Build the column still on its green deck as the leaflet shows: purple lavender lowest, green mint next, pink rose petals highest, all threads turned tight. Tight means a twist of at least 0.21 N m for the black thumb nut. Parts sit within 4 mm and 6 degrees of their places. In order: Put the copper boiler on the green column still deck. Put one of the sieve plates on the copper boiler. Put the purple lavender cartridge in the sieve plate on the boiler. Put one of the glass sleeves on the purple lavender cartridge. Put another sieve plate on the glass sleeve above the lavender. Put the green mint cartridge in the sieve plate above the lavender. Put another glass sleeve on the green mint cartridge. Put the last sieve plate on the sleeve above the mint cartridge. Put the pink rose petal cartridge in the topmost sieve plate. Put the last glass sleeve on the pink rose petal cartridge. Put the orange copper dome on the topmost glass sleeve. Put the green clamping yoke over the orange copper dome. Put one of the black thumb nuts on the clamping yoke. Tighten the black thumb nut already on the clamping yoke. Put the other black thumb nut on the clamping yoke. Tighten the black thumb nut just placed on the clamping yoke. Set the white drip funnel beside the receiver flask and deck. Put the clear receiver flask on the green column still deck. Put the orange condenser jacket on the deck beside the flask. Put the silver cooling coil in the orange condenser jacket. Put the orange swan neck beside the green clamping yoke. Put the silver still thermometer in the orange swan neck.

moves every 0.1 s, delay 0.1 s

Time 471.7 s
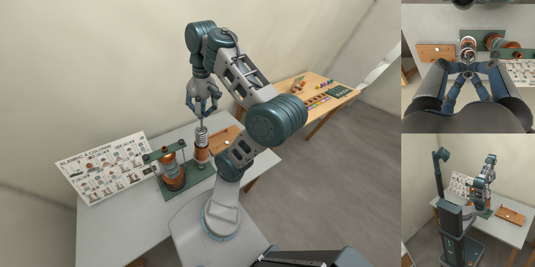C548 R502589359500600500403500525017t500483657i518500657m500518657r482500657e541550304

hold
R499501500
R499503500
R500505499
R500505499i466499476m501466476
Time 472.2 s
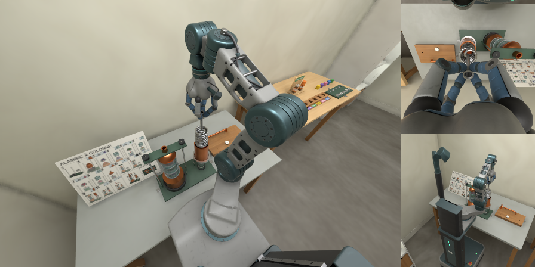C548 R502590359500600500403500525017t500483657i518500657m500518657r482500657e541550304

R500505500
R500504500
R500502500
R500500500
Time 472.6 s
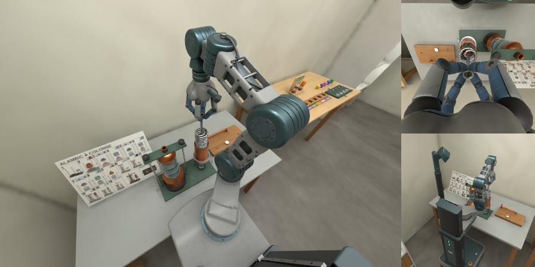C548 R502593359501600500403501525016t500483657i518500657m500518657r482500657e542550304

hold
hold
R500509500
R500518500
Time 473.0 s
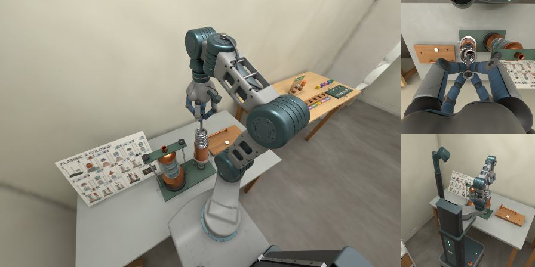C548 R502593359500600500403500525016t500483657i518500657m500518657r482500657e542550303

R501523499
R501523499
R500518500
R500513501i466499476m501466476r533499478
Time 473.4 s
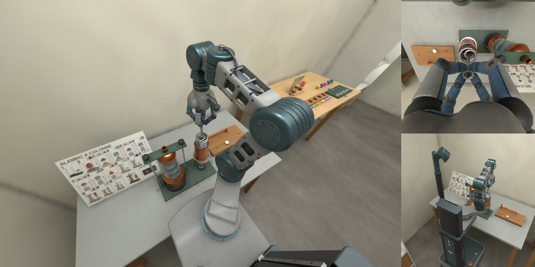C548 R502603359501600500403501525016t500483657i518500657m500518657r482500657e544551302

R501510502e487504490
R501509501e470508481
R498509499e457509476
R498507499e448508476
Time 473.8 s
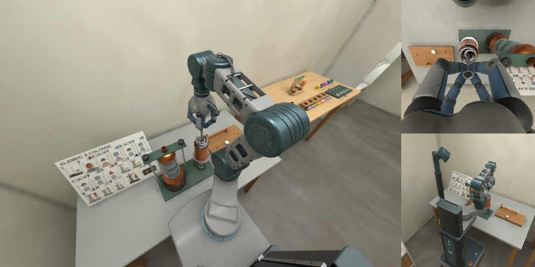C548 R502608359500600500403500525016t500483657i518500657m500518657r482500657e538552298

R499505498t500522488i466499476m501466476r533499478e447506478
R498505498500500500500i466499476m501466476r533499478e460504484
R500504497i466499476m501466476r532499478e475503489
R502501498e489502494
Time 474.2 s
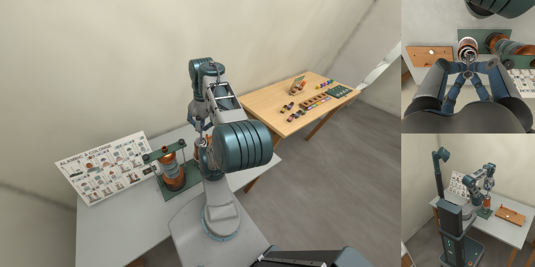C548 R502612359500600500403500525016t500483657i518500657m500518657r482500657e517555289

Rt500521488i466499476m501466476r532499478e497501497
Ri466499477m501467477r532499478
Ri467499477m501467477r532499478
R500499499i467499477m501467477r532499478
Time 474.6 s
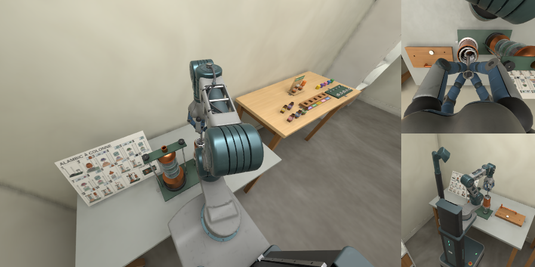C548 R502612359500600500403500525017t500483657i518500657m500518657r482500657e516555288

Ri467499477m501467477r532499478
R500500500i467499477m501467477r532499479e507500501
R500502500i466499477m501467477r532499479e507500501
R501503500i466499477m501467477r532499479e502500500
R500504500i467499477m501467477r532499479e499500499
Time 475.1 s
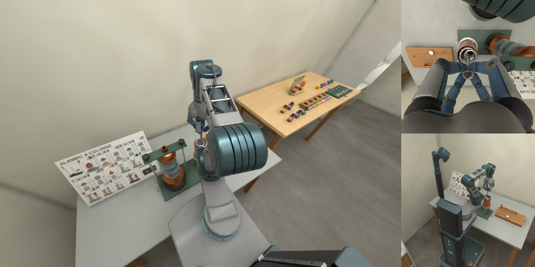C548 R502613359500600500403500525017t500483657i518500657m500518657r482500657e518555289

R499504500i467499477m501467477r532499479e499500499
R500504500i467499477m501467477r532498479e499501499
R500504500i467498477m501467477r532498479e500501499
R500504500i467498477m501467477r532498479e500500499
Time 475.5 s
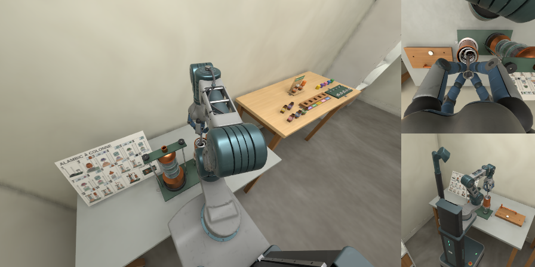C548 R502615359500600500403500525017t500483657i518500657m500518657r482500657e517555288

R500504500i467498477m501467477r532498479e500500499
R500505500i467498477m501467477r532498479e500500499
R500505500i467498477m501467477r532498479e500500499
R500504500i466498477m502467477r532498479e500500499
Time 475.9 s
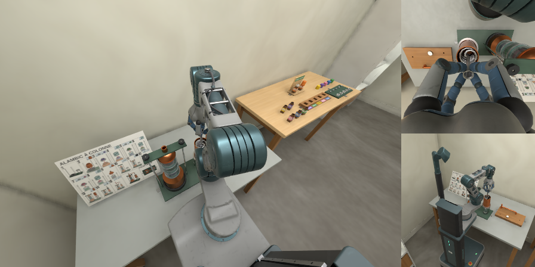C548 R502617359500600500403500525017t500483657i518500657m500518657r482500657e517555288

R500504500i466498477m502467477r532498479e500500499
R500504500t500521489i467498477m502467477r532498479e500500499
R501503500i467498477m502467477r532498479e500500499
Ri467498477m502467477r532498479e500501499
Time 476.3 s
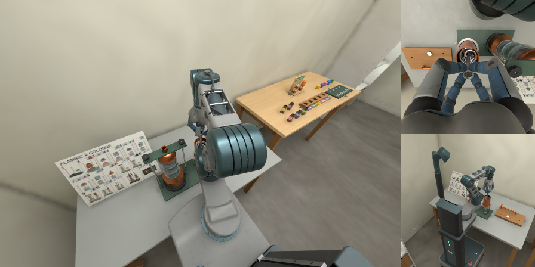C548 R502619359500600500403500525017t500483657i518500657m500518657r482500657e517555288

Ri467498477m502467477r531498479
Rt500520489i467498478m502467478r531498479
Ri467498478m502468478r531498479
Rt500511494i481499489m501481489r518499490
Rt500501499i498500499m500498499r502500499
R499500500t500498500i502500500m500502500r498500500
Rt500496500i504500500m500504500r496500500
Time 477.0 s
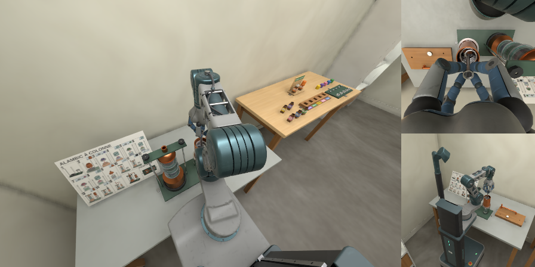C548 R502619359500600500403500525019t500481657i519500657m500519657r481500657e517555288

Rt500491500i509500500m500509500r491500500
Rt500488500i511500500m500511500r488500500
Rt500492500i508500500m500508500r492500500
hold
